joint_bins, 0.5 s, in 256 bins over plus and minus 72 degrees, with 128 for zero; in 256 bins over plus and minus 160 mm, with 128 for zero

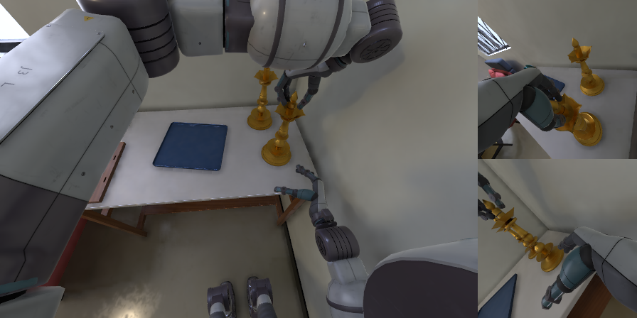R joints -22 8 8 140 4 -27 88, 438 -248 90, 75 57 -35, 58 -81 -8, 119, tips 21 -14 152, 30 130 154, 6 130 155. L joints 118 -8 -94 86 72 -113 135, 627 -263 308, 0 -1 -100, -69 -73 1, 34, tips 22 -31 153, 33 -85 154, 9 -85 155. Torso joints 495. Camera 176 -11 651, 56 -8 -82, -13 -99 0

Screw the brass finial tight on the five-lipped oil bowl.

128 128 128 128 128 128 128 255 128 128 128 128 128 128 128 128 128 129 126 127 124 133 126 135 72 128 128 128 128 128 128 128 128 128 127
